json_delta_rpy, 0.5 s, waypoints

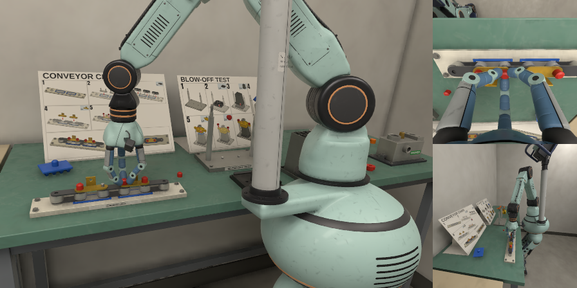R 193 435 57, 0 1 -100, 49 87 0, 11, tips 0 -14 147, 12 7 147, -11 6 147. Base. Camera -544 528 394, 87 -40 -31, -39 -92 7

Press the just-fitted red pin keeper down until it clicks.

{"arm": {"position": {"x": -0.1, "y": 0.1, "z": -1.4}, "rotation": {"roll": 0.3, "pitch": -0.3, "yaw": 0.1}, "grip": 0.16, "thumb": {"thumb_x": 0.0, "thumb_y": -6.9, "thumb_z": -0.6}, "index": {"index_x": 6.3, "index_y": 3.7, "index_z": -0.4}, "middle": {"middle_x": -6.1, "middle_y": 3.6, "middle_z": -0.5}}, "base": {"forward": -0.6, "left": -0.4, "turn_left": 0.0}}
